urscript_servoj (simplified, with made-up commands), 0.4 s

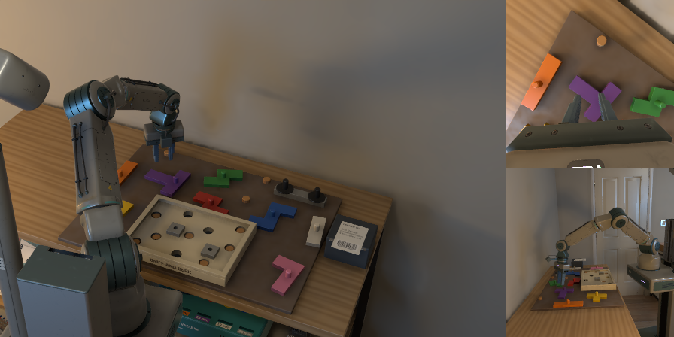R joints -32 55 -43 80 48 55 -53, 691 87 98, 13 7 -99, 49 -87 0, 32. Torso joints 539. Base. Camera -980 -472 1363, 79 14 -59, 21 -98 6
servoj([-0.5546, 0.9562, -0.7502, 1.4025, 0.8341, 0.9565, -0.9169])
rq_move(180)
set_torso([0.539])
set_base([0.000, 0.000, 0.0000])

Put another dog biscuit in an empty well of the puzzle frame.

servoj([-0.4811, 1.1522, -0.7937, 1.0316, 0.8926, 1.0233, -0.5248])
set_base([0.000, 0.000, -0.0002])
